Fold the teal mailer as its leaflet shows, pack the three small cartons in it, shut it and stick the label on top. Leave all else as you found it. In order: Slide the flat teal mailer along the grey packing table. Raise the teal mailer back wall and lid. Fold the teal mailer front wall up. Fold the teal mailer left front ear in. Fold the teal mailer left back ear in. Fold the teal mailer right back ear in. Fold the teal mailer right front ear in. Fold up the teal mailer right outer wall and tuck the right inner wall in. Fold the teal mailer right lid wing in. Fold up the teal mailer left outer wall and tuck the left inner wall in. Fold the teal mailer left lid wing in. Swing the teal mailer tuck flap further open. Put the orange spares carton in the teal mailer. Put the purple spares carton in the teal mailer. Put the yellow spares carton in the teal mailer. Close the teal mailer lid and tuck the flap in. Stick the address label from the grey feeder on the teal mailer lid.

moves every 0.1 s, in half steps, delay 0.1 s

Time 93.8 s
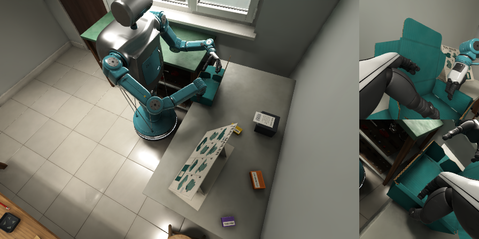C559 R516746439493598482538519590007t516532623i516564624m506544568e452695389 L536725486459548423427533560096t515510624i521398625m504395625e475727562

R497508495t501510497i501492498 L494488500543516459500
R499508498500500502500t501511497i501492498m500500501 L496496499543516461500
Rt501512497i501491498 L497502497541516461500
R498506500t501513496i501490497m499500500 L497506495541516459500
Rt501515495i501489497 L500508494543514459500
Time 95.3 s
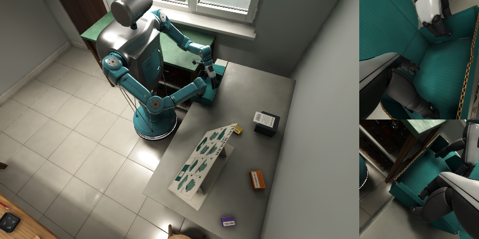C559 R516747438492598480538522590000t516536623i516556623m506546565e452694389 L536749474500600500450500586096t515508624i521398625m504397625e490721555

Rt503526488i503484493 L500532502
Rt503527488i502483493m500499499 L499526506m499500501
Rt503528487i502482492
Rt503529486i503482491 Lt501499501
R502502499500500500500 Lm499499502
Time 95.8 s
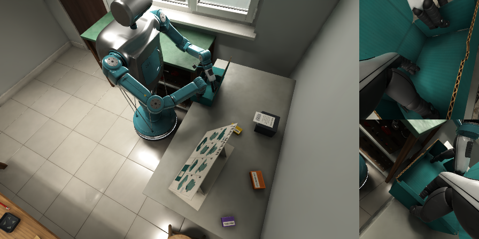C559 R516747438492597479537522590000t516536623i518555623m506547566e453694390 L537754473502600499450502586096t515509624i521398626m505398624e489722555

Ri498480490 Lt501498501
Ri501481490 Lm498499502
hold
hold
hold
R502502499500500500500 Lt502498501m498498502
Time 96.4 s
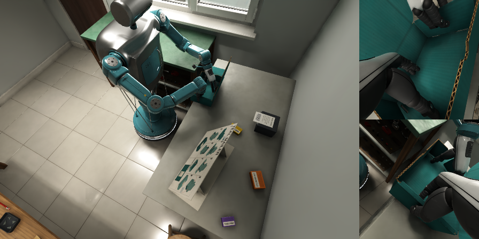C559 R516747438491597479537523590000t516537623i516555623m506547565e453694390 L537754473502600498450503586096t515509624i521398626m504399625e489722555

hold
Rt505529486i504482491m500499499
hold
Lt502498501
Rt503515494i502490496m500499500 Lm498497501
Rt500499500i500499500m500500501
Ri500501500
